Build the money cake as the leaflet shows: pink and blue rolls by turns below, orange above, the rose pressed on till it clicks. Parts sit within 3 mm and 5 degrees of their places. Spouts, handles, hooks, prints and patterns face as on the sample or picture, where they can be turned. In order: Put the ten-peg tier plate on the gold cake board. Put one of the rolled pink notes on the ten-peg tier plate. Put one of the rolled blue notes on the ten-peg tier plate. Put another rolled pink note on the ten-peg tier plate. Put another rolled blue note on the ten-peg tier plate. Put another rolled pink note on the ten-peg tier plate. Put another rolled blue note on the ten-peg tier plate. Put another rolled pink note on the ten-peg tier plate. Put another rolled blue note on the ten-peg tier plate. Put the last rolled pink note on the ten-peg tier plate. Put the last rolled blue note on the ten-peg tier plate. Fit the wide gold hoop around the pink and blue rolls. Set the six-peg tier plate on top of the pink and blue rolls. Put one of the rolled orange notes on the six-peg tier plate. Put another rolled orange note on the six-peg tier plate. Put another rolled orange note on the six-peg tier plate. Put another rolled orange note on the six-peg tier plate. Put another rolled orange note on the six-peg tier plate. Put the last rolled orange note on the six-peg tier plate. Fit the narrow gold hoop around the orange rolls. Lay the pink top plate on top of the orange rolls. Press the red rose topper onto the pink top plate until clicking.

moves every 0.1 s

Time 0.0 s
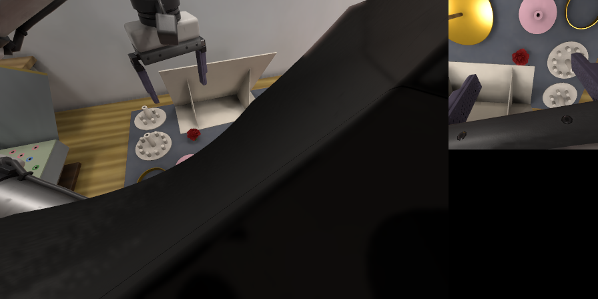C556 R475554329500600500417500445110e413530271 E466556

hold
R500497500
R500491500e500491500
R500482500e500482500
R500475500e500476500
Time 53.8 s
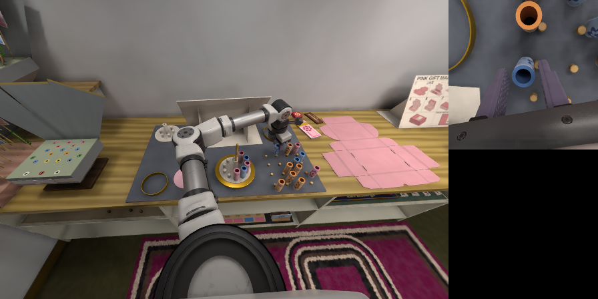C548 R568637379525596509534500406035e471586335 E497548

R500506500
R499502501
hold
hold
R500502500
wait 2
R500493500
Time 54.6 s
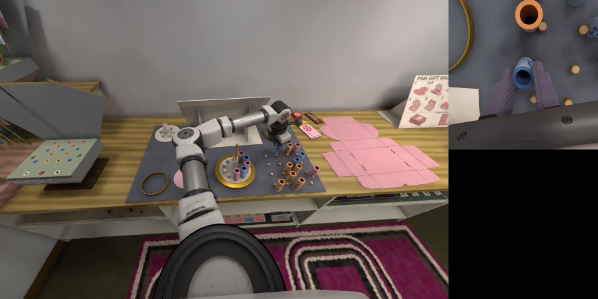C548 R568638379525596509534500406023e471586335 E497548

R499484499
R496477496500502500500
R492476490500503500500
R484477479500506500500
R475478469500509500500
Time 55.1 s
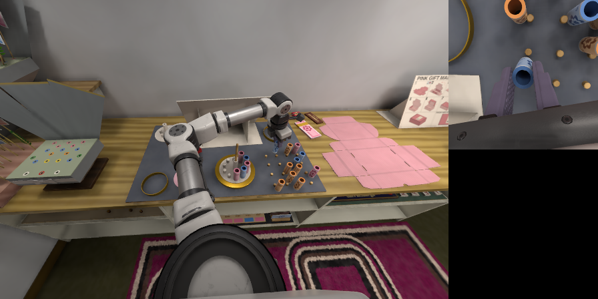C548 R563627373525596508528501404023e467581334 E497548

R469480462500511500500
R468482459499512500500e463499482
R467484458499512500500e464501480
R466486458499513500500e464502478
R464486460500513500500
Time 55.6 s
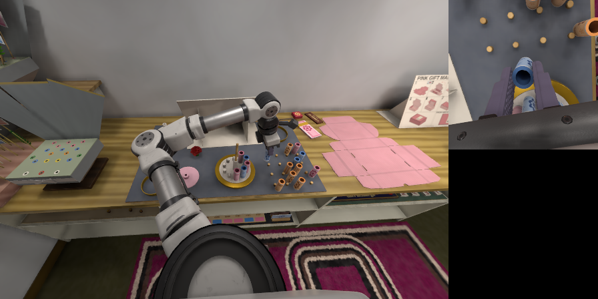C548 R546618353527596503507501400023e448579325 E497548

R462486462499513501500
R458486467499513501500
R455488472499513500500
R451490482499512500500
R448492491499512500500
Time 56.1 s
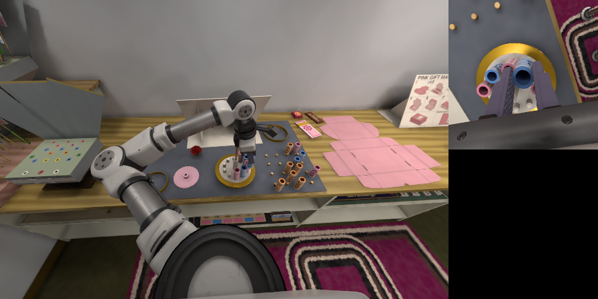C548 R527612340526596497488501401023e430580309 E497548

R449497499500511500500
R453503503500509500500
R467508504499506501500
R481512503499504501500
R492509501
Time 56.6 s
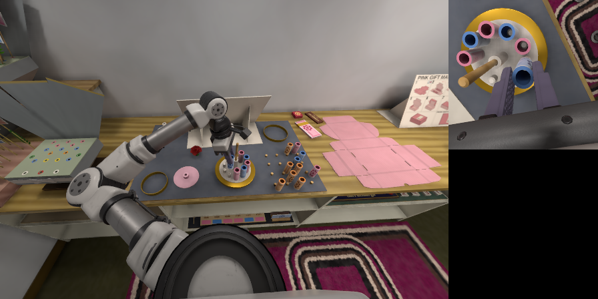C548 R507614341525596493474500403023e421585296 E497548

hold
R500500500
hold
R500502500
R500509500
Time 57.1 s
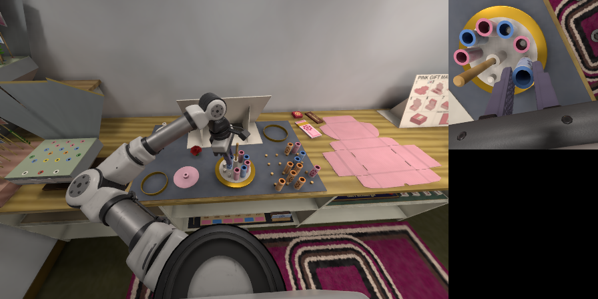C548 R506615341525597493474500403023e420586296 E497548

R500518501
R500526501
R500529500e501520494
R500526499
R500520500
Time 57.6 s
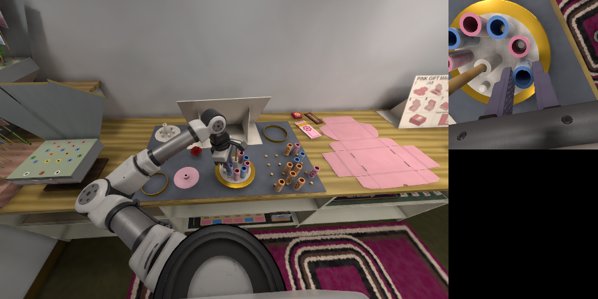C548 R507628341525596493474500404023e421595293 E497548

R500516501
R500513500500500500509
R500509500
hold
hold
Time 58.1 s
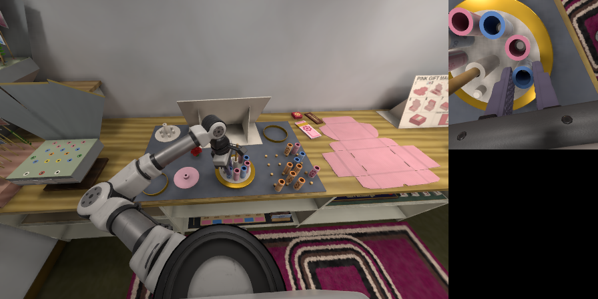C548 R506633341525597493474500403023e421597292 E497548

hold
hold
hold
hold
R500491500
R500481500500500500504
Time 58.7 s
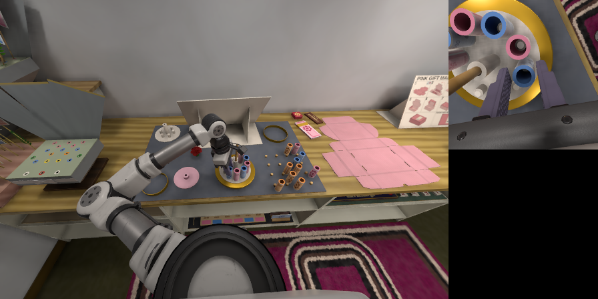C548 R506631341525597493474500403032e421597292 E497548

R501470499
R503463499
R509456497
R518455494
R532463490
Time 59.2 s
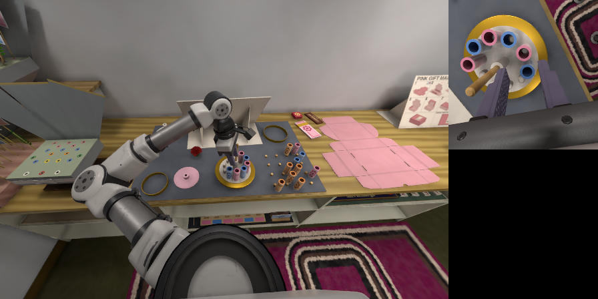C548 R511611339525597493474500403036e422585298 E497548

R542475487
R550489486
R553500488
R554507495
R553511504500501499500
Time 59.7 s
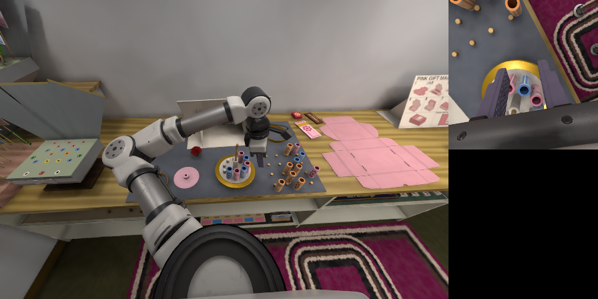C548 R537608334525597493474500404036e436577315 E497548

R551513514
R548515522
R545515529e541504528
R542516533e541507525
R539516536
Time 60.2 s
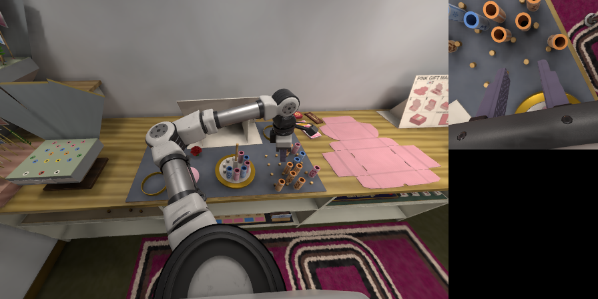C548 R559615344525596492473499404036e457577330 E497548

R537516539
R536517540
R536517540
R536517540
R536516540501501500500
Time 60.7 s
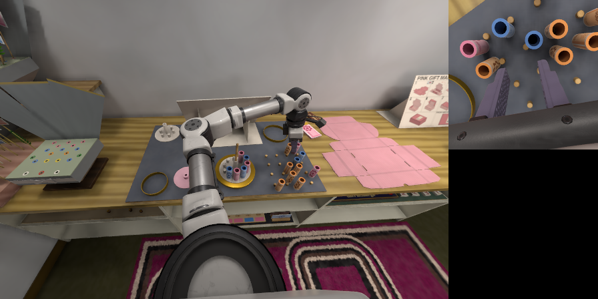C548 R580623365525596492473499404036e478579338 E497548

R534516538
R531515535
R524512528
R516508520
R507504511
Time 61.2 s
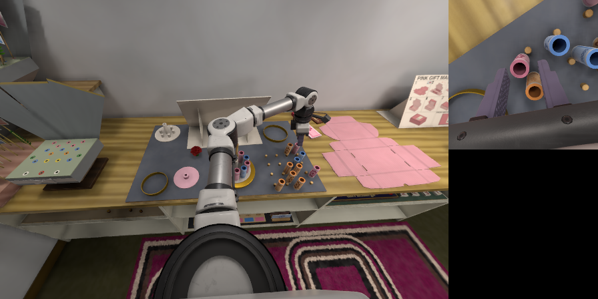C548 R593629378525596492472500404036e498580340 E497548

R501502505
hold
hold
R500500500
hold
R501504500
